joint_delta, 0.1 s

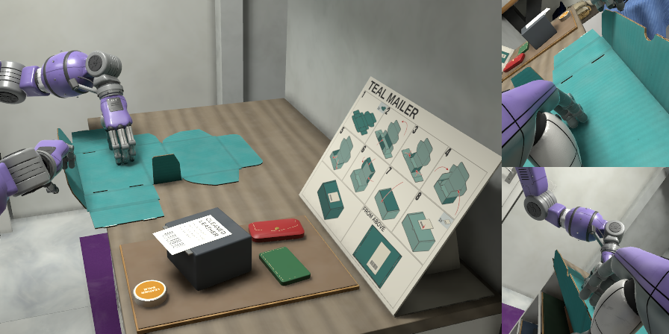R joints 24 58 -7 120 115 -50 -65, 393 -149 68, 16 52 -84, 25 80 54, 42, tips 15 18 124, 21 75 125, 4 76 125, -12 76 122. L joints 74 25 -39 87 71 -81 -45, 533 56 17, 1 -1 -100, -14 99 -1, 80, tips 15 1 125, 21 -94 125, 5 -95 125, -12 -94 122. Torso joints 378. Base. Camera 452 -1326 633, 27 86 -44, 95 -30 0

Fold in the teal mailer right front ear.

R500500500501499501502501t500500500m500500500r500500500 L494501498493499502493499t500501500i500500500m500504501r500500500 B500500500
